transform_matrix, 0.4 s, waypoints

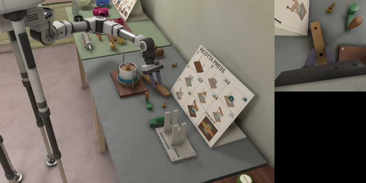R 698 -369 29, 2 -46 -89, -100 -4 0, 31. Base. Camera -62 -1362 989, 42 65 -63, 85 -53 0
matrix: 0.034 -0.999 0.020 0.698 -0.887 -0.039 -0.460 -0.369 0.461 -0.002 -0.888 0.029; gripper: 0.031
base: 0.000 0.000 0.000

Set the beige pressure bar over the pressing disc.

matrix: -0.109 -0.992 -0.056 0.649 -0.882 0.123 -0.454 -0.322 0.458 0.000 -0.889 0.162; gripper: 0.024
